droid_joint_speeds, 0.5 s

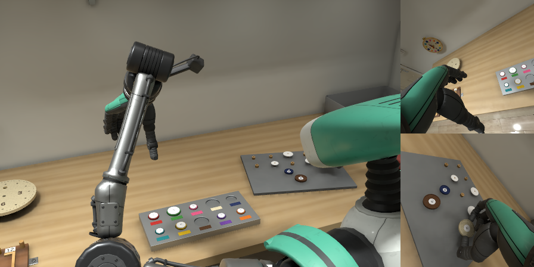R joints 94 92 -76 117 -101 57 -157, 514 -377 878, 1 1 -100, 99 10 1, 19, tips 16 23 106, 17 70 108, 7 44 68, -10 41 60, -22 41 55. L joints 121 59 -49 102 84 -115 38, 467 284 1186, 0 0 -100, -100 0 0, 96, tips 15 12 123, 21 -106 124, 4 -106 125, -13 -107 122, -28 -104 102. Torso joints 148. Base. Camera -242 613 1578, 75 -50 -44, -57 -82 -3

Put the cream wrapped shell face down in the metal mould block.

[0.31, -0.49, -0.19, 0.12, -0.24, 0.26, 0.50, 0.83, 0.000, 0.000, 0.000, 0.000, 0.000, 0.000, 0.000, 0.000, 0.000, 0.000, 0.000, 0.000, 0.000, 0.000, 0.000, 0.01, -0.01, 0.00, -0.01, 0.00, -0.01, 0.00, 0.00, 0.000, 0.000, 0.000, 0.000, 0.000, 0.000, 0.000, 0.000, 0.000, 0.000, 0.000, 0.000, 0.000, 0.000, 0.000, -0.003, 0.000, 0.000, 0.000]
